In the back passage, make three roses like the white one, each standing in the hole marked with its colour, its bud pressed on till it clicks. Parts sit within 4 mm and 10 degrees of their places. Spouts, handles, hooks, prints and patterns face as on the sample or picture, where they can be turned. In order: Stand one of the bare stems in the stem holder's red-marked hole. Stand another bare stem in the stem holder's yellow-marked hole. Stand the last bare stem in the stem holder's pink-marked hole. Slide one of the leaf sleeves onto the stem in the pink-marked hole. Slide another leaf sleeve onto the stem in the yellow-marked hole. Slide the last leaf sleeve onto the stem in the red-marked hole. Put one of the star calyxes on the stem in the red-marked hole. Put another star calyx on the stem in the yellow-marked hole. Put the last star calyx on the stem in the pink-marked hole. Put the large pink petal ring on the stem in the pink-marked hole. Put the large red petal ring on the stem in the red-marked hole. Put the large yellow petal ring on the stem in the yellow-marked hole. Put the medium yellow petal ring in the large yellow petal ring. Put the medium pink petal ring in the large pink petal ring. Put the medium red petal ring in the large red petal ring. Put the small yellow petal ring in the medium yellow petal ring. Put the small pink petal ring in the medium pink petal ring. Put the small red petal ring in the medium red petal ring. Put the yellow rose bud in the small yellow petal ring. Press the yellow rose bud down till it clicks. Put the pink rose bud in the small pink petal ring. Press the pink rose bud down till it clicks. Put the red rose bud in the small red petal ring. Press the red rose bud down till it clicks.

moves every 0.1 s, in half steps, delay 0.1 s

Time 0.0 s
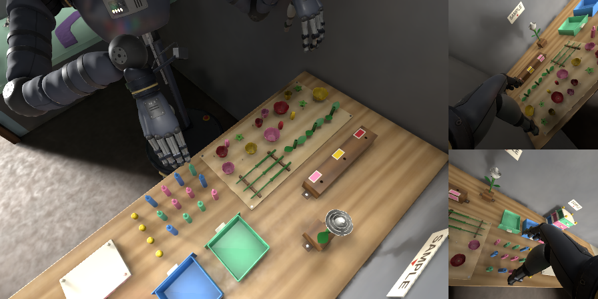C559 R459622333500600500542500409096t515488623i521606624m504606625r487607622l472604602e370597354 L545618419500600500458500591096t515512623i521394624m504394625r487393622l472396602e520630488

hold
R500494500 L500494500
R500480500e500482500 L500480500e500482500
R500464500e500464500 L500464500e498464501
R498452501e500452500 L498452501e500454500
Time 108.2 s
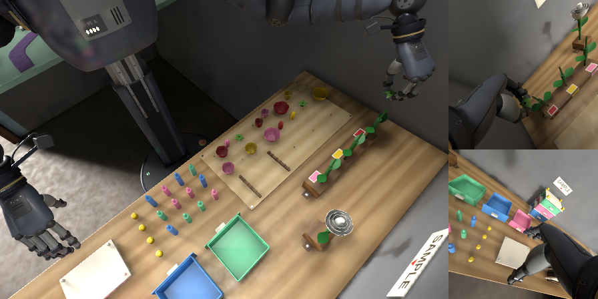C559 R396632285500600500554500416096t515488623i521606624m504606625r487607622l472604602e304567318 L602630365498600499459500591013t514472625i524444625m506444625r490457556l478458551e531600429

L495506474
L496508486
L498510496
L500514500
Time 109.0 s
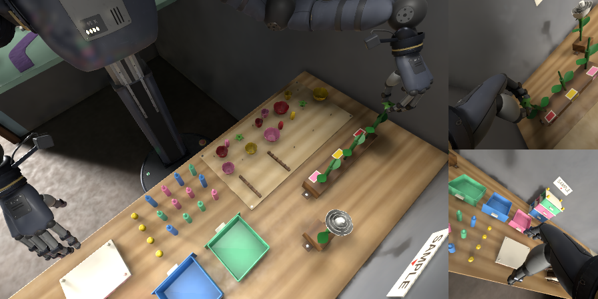C559 R396632285500600500554500416096t515488623i521606624m504606625r487607622l472604602e304567318 L601636361496600499459499591013t514472625i524444625m506444625r490457556l478458551e530601425

L500540500t502487497
L498544501
L499536503
L500524500
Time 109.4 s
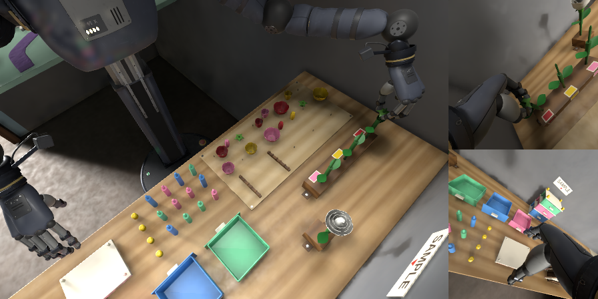C559 R396632285500600500554500416096t515488623i521606624m504606625r487607622l472604602e304567318 L601644361496600499459499591013t515472625i524444625m506444625r490457556l478458551e528603425

L500512500
hold
hold
hold
L500500500t501490498i499505499m500505498
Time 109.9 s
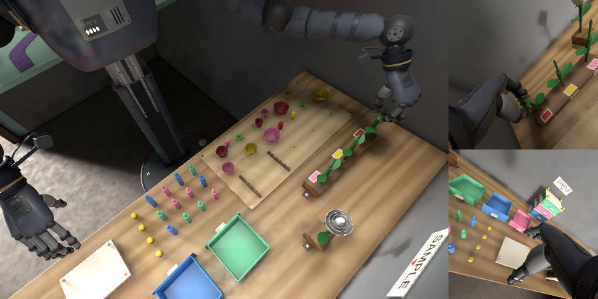C559 R396632285500600500554500416096t515488623i521606624m504606625r487607622l472604602e304567318 L601646361496600499459499591013t515472625i524444625m506444625r490457556l478458551e528603425

Lt500497499i500502499m500502499
Lt500501500i500499500m500499500
Lt500502500i500498500m500498500
Lt500503500i500496500m500497500
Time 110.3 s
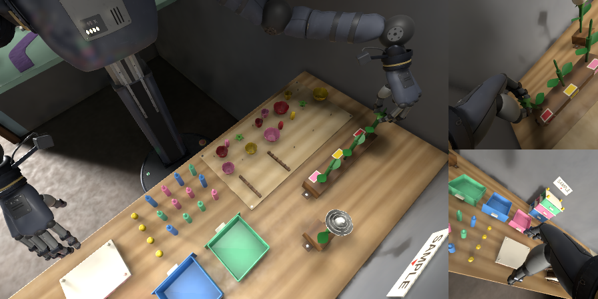C559 R396632285500600500554500416096t515488623i521606624m504606625r487607622l472604602e304567318 L601646361496600499459499591016t515474625i524443626m506443626r490457556l478458551e528603425

Lt500504500i500496500m500496500
Lt500508500i500487500m500486500r500502504l501502502
Lt500503500m500489500l501503503
Lt501499500i499492500r500502507l500502505
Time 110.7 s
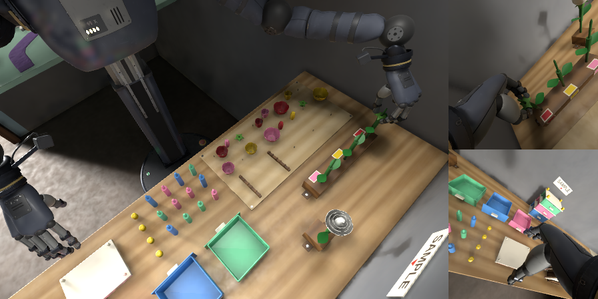C559 R396632285500600500554500416096t515488623i521606624m504606625r487607622l472604602e304567318 L601646361496600499459499591031t514480625i524434626m506434626r490458558l479459552e528603425

Lr500500504
L500496500r500500502l500500503
L500484500r500500502
L500466500r500500502l501500502
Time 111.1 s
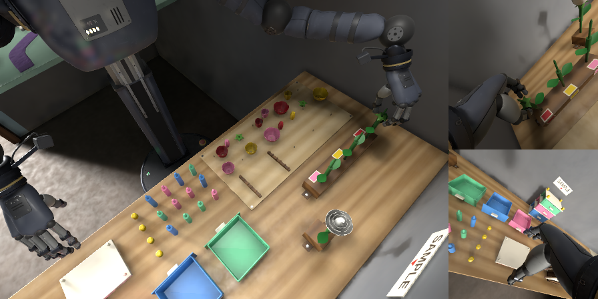C559 R396632285500600500554500416096t515488623i521606624m504606625r487607622l472604602e304567318 L601645361496600499459499591033t515477625i523429626m506430626r490459562l478461557e528603425

L499438503
L494422507r500500502l500500502
L473440532
L450476560l500500501
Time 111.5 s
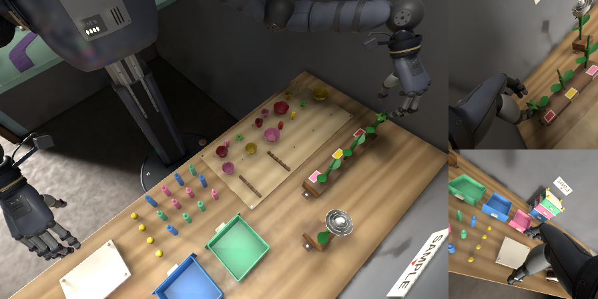C559 R396632285500600500554500416096t515488623i521606624m504606625r487607622l472604602e304567318 L600632362497600499459500591033t515477625i523429626m506430626r490459565l479461559e529602430

L441514573500504500500r500501501
L438544572500506500500
L441562569500508500500
L441566564500508500500
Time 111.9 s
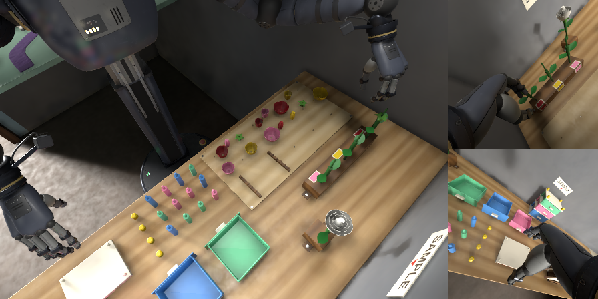C559 R396631285500600500554500416096t515488623i521606624m504606625r487607622l472604602e304567318 L587637377498600499461500592033t515477625i523429626m506430626r490460566l478461560e520612448

L443566563502508499500
L443566563502508499500e438534557
L444566565502508499500e434532552
L444566565502508499500
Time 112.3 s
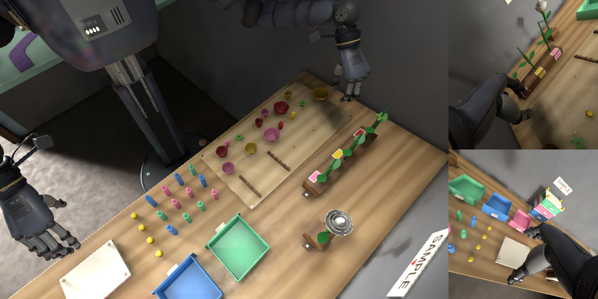C559 R396631285500600500554500416096t515488623i521606624m504606625r487607622l472604602e304567318 L577649389499600499466500594033t515477625i523429626m506430626r490460566l478461560e510618459

L445566562502508499500
L448562559500508500500
L457554550
L465544540500502500500
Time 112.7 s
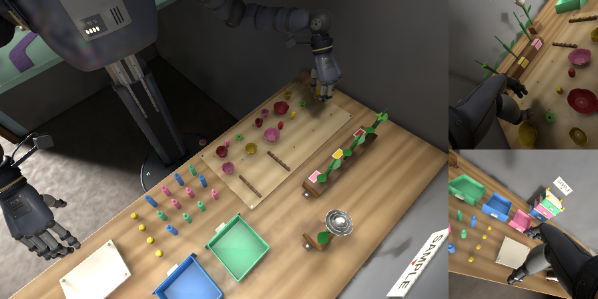C559 R396632285500600500554500416096t515488623i521606624m504606625r487607622l472604602e304567318 L563664404499600500472500596033t515477625i523429626m506430626r490460566l478461560e493623471

L477530526
L487518515
hold
L498502501
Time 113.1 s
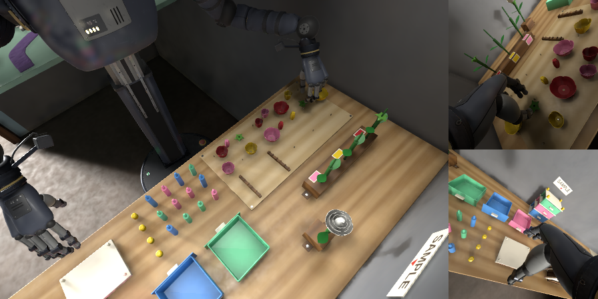C559 R396632285500600500554500416096t515488623i521606624m504606625r487607622l472604602e304567318 L559670409500600500473500596033t515477625i523429626m506430626r490460566l478461560e488623473

hold
hold
hold
L500512500
L500526500
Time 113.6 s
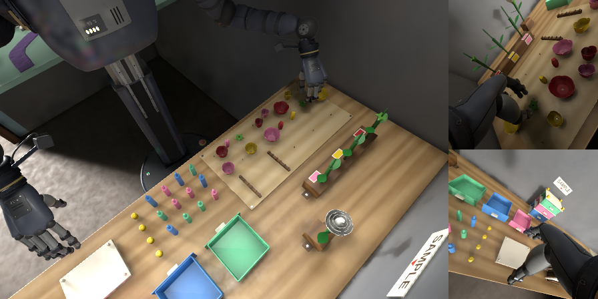C559 R396632285500600500554500416096t515488623i521606624m504606625r487607622l472604602e304567318 L559670409499600500473500596033t515477625i523429626m506430626r490460566l478461560e488623473

L499538498502502499500
L501540497
L500536500
L500526500
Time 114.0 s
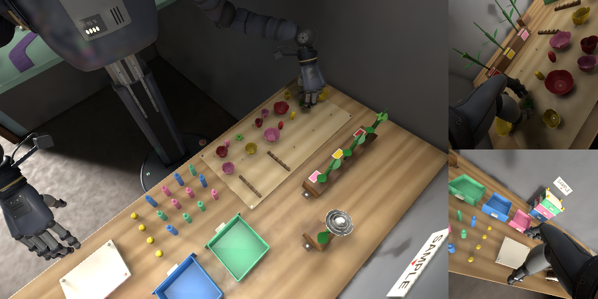C559 R396632285500600500554500416096t515488623i521606624m504606625r487607622l472604602e304567318 L559678408500600501474499596033t515477625i523429626m506430626r490460566l478461560e488625472

L500512500
hold
hold
Lt500494500i500502500m500506500
hold
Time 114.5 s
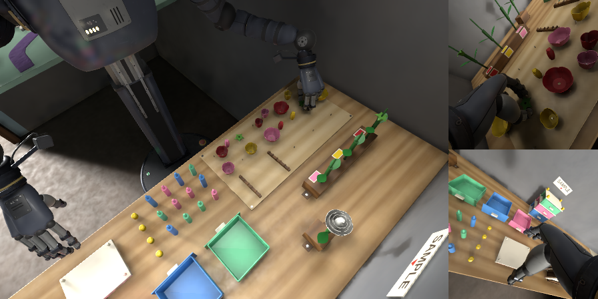C559 R396632285500600500554500416096t515488623i521606624m504606625r487607622l472604602e304567318 L559681408500600501474499596031t515476625i523429626m506431626r490460566l478461560e487625471

Lt500494500m500506500
Lt500494500m500506500
Lm500506500
Lt500495500m500506500
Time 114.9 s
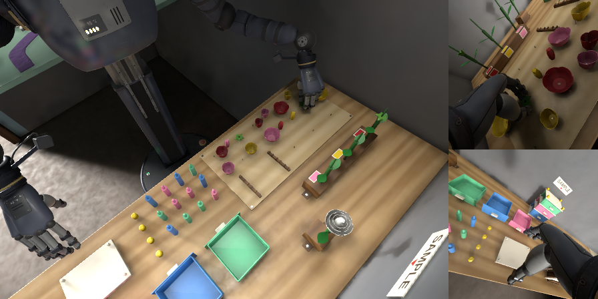C559 R396632285500600500554500416096t515488623i521606624m504606625r487607622l472604602e304567318 L559680408500600501474499596021t516469625i524429626m506438626r490460566l478461560e487625471

Lt500497499i500504499m500502499
Lt500493498i500506499m500503498r500500498l500500499
Lt500489496i499508498m500505497r500500497l501500497
Lt500488496m500506497
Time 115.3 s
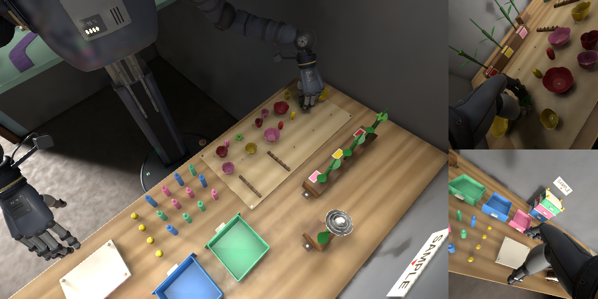C559 R396632285500600500554500416096t515488623i521606624m504606625r487607622l472604602e304567318 L559680408500600500474499596017t516467624i524431626m506438626r490460565l478461558e487625471

L501494502t500490497m500507497r500500497l501499497
L501480502t499492498m500509496r500500497l501499497
L502458499i500503499
L503436492t499492497r500500497l500500498
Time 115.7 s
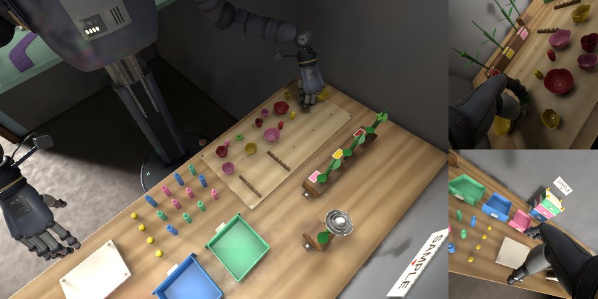C559 R396632285500600500554500416096t515488623i521606624m504606625r487607622l472604602e304567318 L559678408500600501474499596015t516466624i523435625m506438626r490460561l479460555e488625471

L507422477500498500500t499492497i500501500m500506497l500500498
L514418458500496500500t499494498i500499501m500505498r500499497l500500498e532494483
L523422439498494501500l500499498
L529432428500494500500i499501500
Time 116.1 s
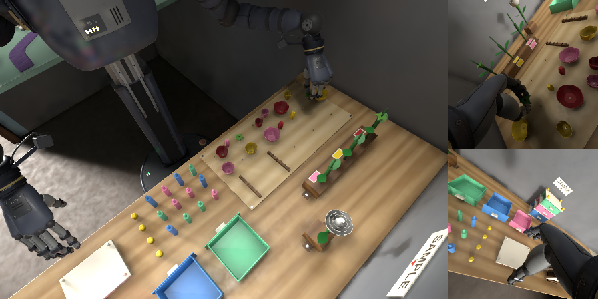C559 R396631285500600500554500416096t515488623i521606624m504606625r487607622l472604602e304567318 L562659400500600500471500596016t516467624i524434625m507438625r490459558l479460552e495623469

L529440423500494500500r499499499
L528442421500494500500
L528440421500494500500
L528438421498494501500r500499499l500499500
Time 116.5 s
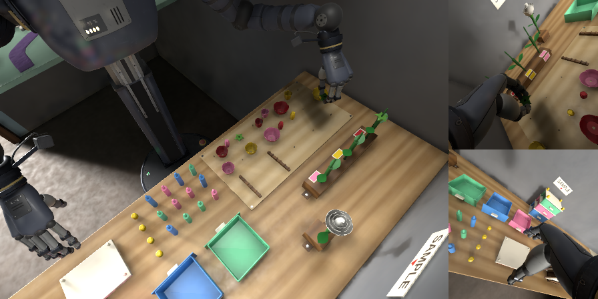C559 R396632285500600500554500416096t515488623i521606624m504606625r487607622l472604602e304567318 L568648385500600501467499595016t516467624i523434625m507438625r490459557l479459552e504621461

L530440421498494501500
L530442421499494498500
L528446426499494498500
L526458431
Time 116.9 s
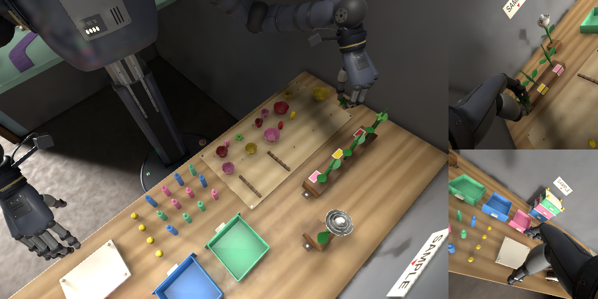C559 R396632285500600500554500416096t515488623i521606624m504606625r487607622l472604602e304567318 L575634367500600500463500593016t516467624i523434625m507438625r490458557l478458552e519614444

L521472440500498500500
L517486451
L514494463
L510498474
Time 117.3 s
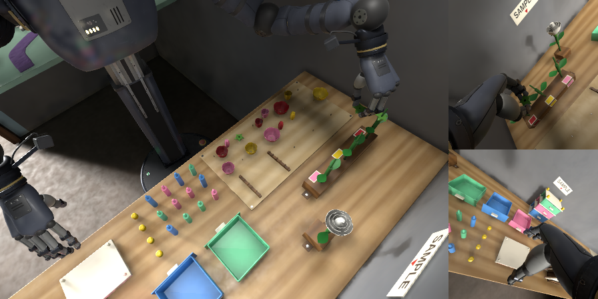C559 R396632285500600500554500416096t515488623i521606624m504606625r487607622l472604602e304567318 L579630356500600501462499592016t516467624i523434625m507438625r490458557l478458552e523610433

L507500481
L504500485
L504500489
hold
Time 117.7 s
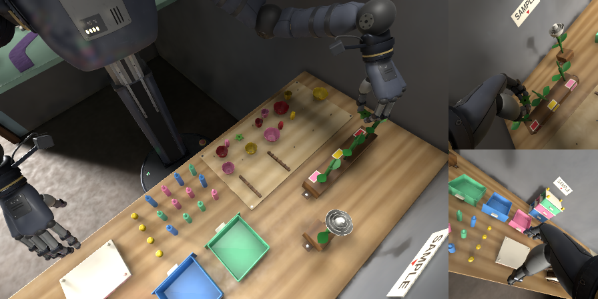C559 R396632285500600500554500416096t515488623i521606624m504606625r487607622l472604602e304567318 L581630352500600501462499592016t516467624i523434625m507438625r490458557l478458552e524609429

hold
hold
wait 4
Lt498494499i500501500m499506498r500499500
hold
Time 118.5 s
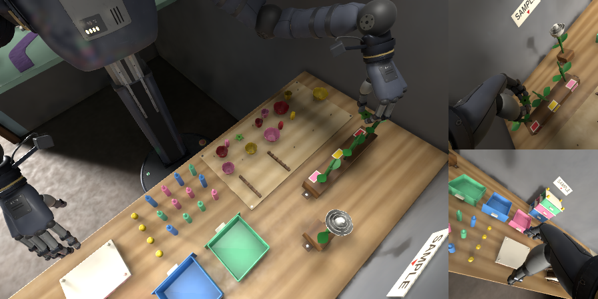C559 R396632285500600500554500416096t515488623i521606624m504606625r487607622l472604602e304567318 L581630352500600500462500592016t516467624i523434625m507438625r490458557l478458552e524609429

hold
L498500496
L499500492498498501500
L497500484
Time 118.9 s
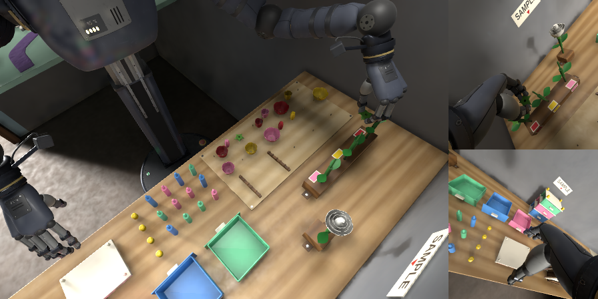C559 R396632285500600500554500416096t515488623i521606624m504606625r487607622l472604602e304567318 L581630351500600500461500592016t515467624i524434625m506438626r490457557l478458552e524609429

L496502476496498502500
L495502469496498502500
L494504472496498502500
L495506480
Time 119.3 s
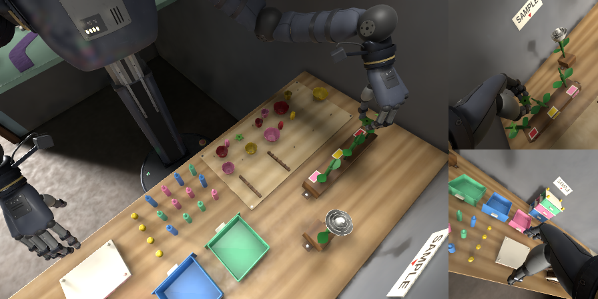C559 R396632285500600500554500416096t515488623i521606624m504606625r487607622l472604602e304567318 L580630346499600498460502592016t515467624i524434625m506438626r490457557l478458552e523610425

L497506488497500499500
L500508496
L500514500
L500516500
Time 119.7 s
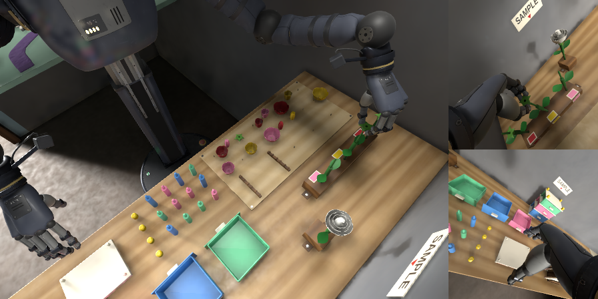C559 R396632285500600500554500416096t515488623i521606624m504606625r487607622l472604602e304567318 L579633344499600497460503592016t515467624i524434625m506438626r490457557l478458552e522610424

L500518500
L500524500
L500530500
L500538500e488514497
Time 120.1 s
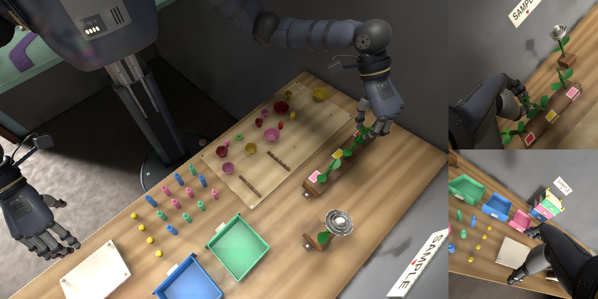C559 R396632285500600500554500416096t515488623i521606624m504606625r487607622l472604602e304567318 L579638344499600497460503592016t515467624i524434625m506438626r490457557l478458552e521612424

L500544500
L498538501
L500526500
L500512500
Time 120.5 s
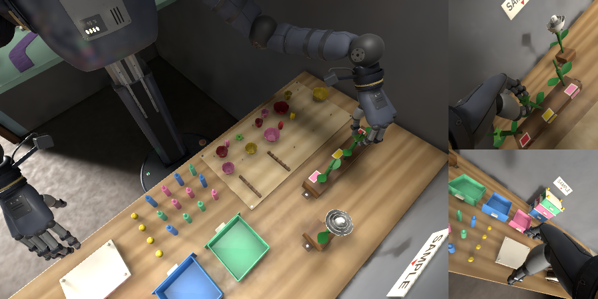C559 R396632285500600500554500416096t515488623i521606624m504606625r487607622l472604602e304567318 L579645344499600497460503592016t515467624i524434625m506438626r490457557l478458552e519614424

hold
hold
hold
Lt499495499m500505498
Lt500498499m500502499
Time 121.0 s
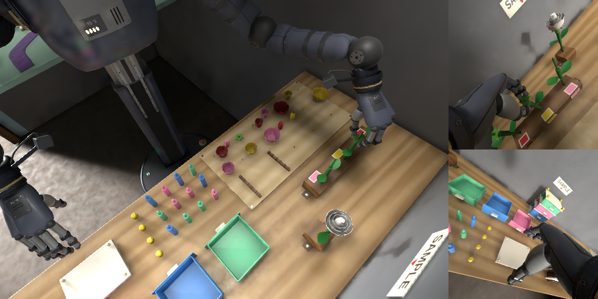C559 R396632285500600500554500416096t515488623i521606624m504606625r487607622l472604602e304567318 L579646344499600497460503592016t515467625i524434625m506438626r490457557l478458552e519614424

Lt500501500i500499500m500499500
Lt500502500i500497500m500498500
Lt500503500i500496500m500496500
Lt500504500i500495500m500496500
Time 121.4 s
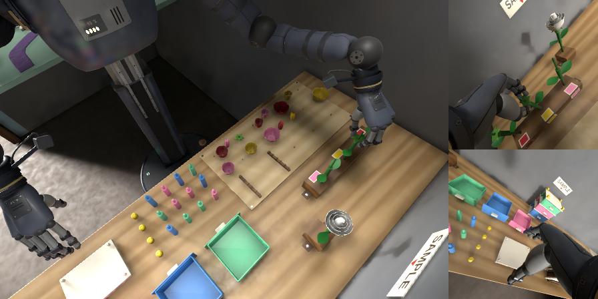C559 R396632285500600500554500416096t515488623i521606624m504606625r487607622l472604602e304567318 L579646344499600497460503592020t515469625i524432625m506437626r490457557l478458552e519614424

Lt500507500i500494500m500493500r500500503l500500502
Li500497500r500502506l501502505
Li500501500r500501504l500501503
Li500503500m501499500l501503504
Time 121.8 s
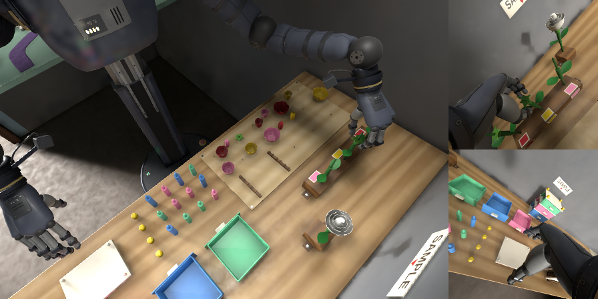C559 R396632285500600500554500416096t515488623i521606624m504606625r487607622l472604602e304567318 L579646344499600497460503592032t515476625i524427625m506430626r490458561l479459555e519614424

L500498500r500502503l500502503
L500484500
L500466500r500501503
L498440501r500500502l501499501
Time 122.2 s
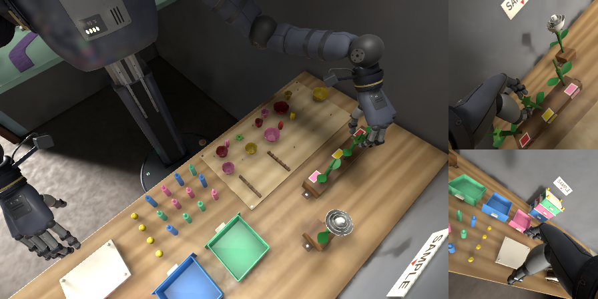C559 R396632285500600500554500416096t515488623i521606624m504606625r487607622l472604602e304567318 L579642344499600496460503592032t515476625i524430625m507429626r490460564l478462558e520614424

L494424507
L472438530
L445470553501502502500l500500501
L424506554501506502500
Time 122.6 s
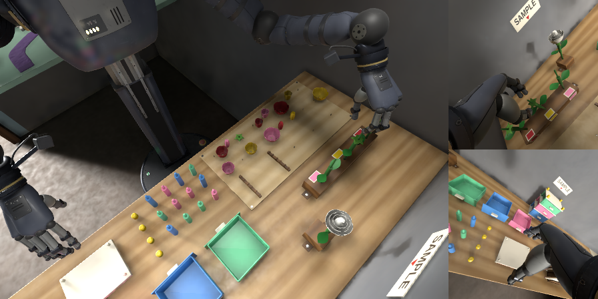C559 R396632285500600500554500416096t515488623i521606624m504606625r487607622l472604602e304567318 L575631348500600497460503592032t515476625i524430625m507429626r490460566l479461559e521612427

L412530544500510500500
L407544533503514501500
L407548527503514501500e448538550
L406550525501514502500
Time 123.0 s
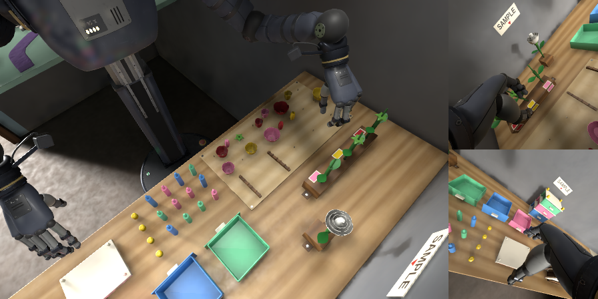C559 R396632285500600500554500416096t515488623i521606624m504606625r487607622l472604602e304567318 L554638357500600497468502595032t515476625i524430625m507429626r490460566l479461560e510622443

L408548524501514502500
L409546526502514499500
L409546526502514499500
L408548524502514499500
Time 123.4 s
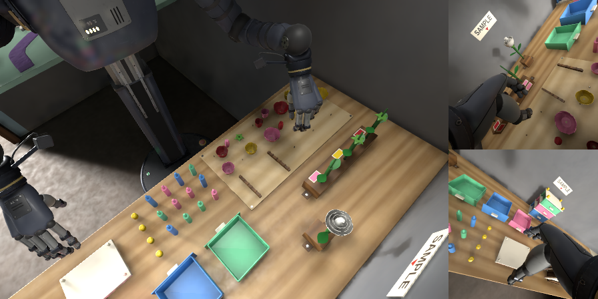C559 R396631285500600500554500416096t515488623i521606624m504606625r487607622l472604602e304567318 L536647362500600498477502597032t515476625i524430625m507429626r490460566l479461560e502626451

L408548524503516501500
L409548526501516502500
L409546526500514500500e438508543
L410548525502512499500e437506540
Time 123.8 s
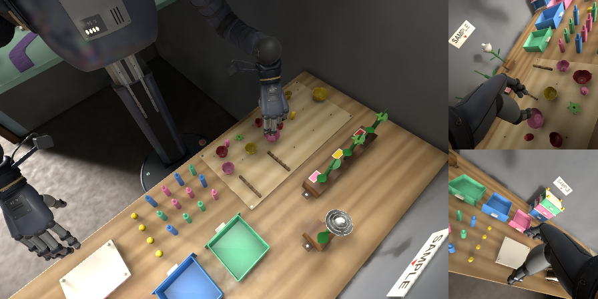C559 R396632285500600500554500416096t515488623i521606624m504606625r487607622l472604602e304567318 L514658368500600499489501599032t515476625i524430625m507429626r490460566l479461560e486629464

L414546524502512499500e442502537
L429544519
L447538513500504500500
L467528509
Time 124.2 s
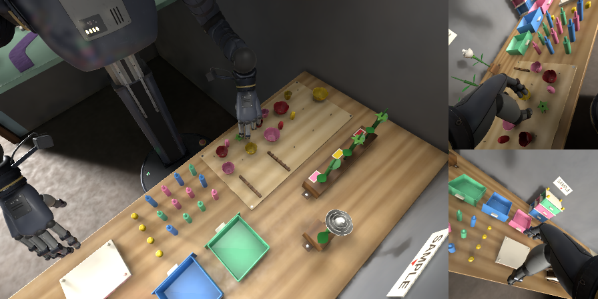C559 R396632285500600500554500416096t515488623i521606624m504606625r487607622l472604602e304567318 L500667371500600500495500600032t515476625i524430625m507429626r490460566l479461560e477629469

L481516506
L493508503
hold
hold
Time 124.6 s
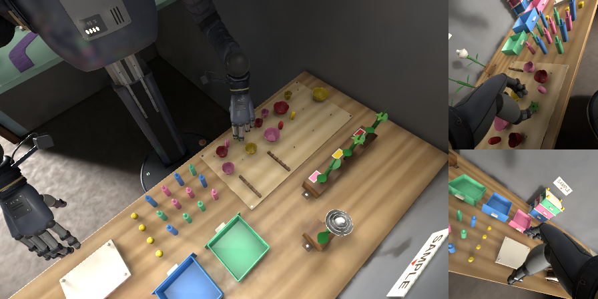C559 R396632285500600500554500416096t515488623i521606624m504606625r487607622l472604602e304567318 L496670372500600500495500600032t515476625i524430625m507429626r490460566l479461560e473629472

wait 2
L501512502
L501524502
L499536503501502502500
L499542503
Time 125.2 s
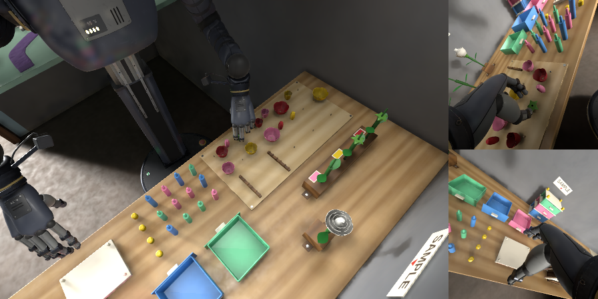C559 R396632285500600500554500416096t515488623i521606624m504606625r487607622l472604602e304567318 L496673372500600500496500600032t515476625i524430625m507429626r490460566l479461560e472629472

L501536502
L501526502
hold
L500504500
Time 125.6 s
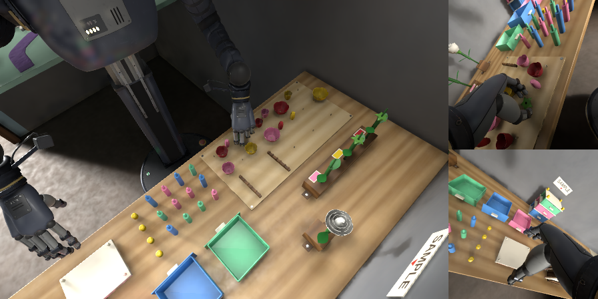C559 R396632285500600500554500416096t515488623i521606624m504606625r487607622l472604602e304567318 L496680373499600500496500600032t515476625i524430625m507429626r490460566l479461560e472629472

hold
hold
Lt500495500i500504500m500505500
Li500505500m500506500
Lt500495500i500505500m500506500
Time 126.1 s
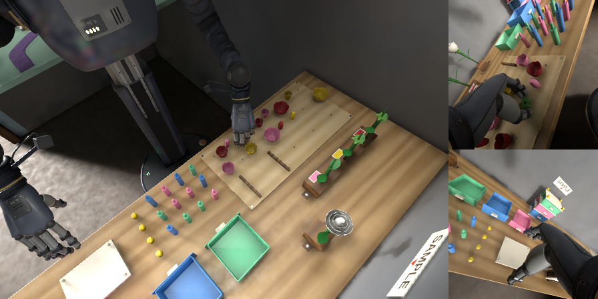C559 R396632285500600500554500416096t515488623i521606624m504606625r487607622l472604602e304567318 L496681373499600500496500600026t515473625i524433625m507433626r490460566l479461560e472629472

Lt499500500i500505500m500506500
Li500505500m500506500
Li500505500m500506500
Li500506500m500506500
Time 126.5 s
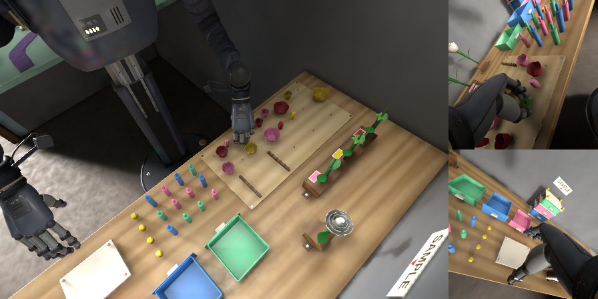C559 R396632285500600500554500416096t515488623i521606624m504606625r487607622l472604602e304567318 L496681373499600500496500600020t515474625i524438626m507439626r490460566l479461560e472629472

Li500506500m500506500
Li500506499m500507499
Lt500498499i500507499m500507499
Li500507500
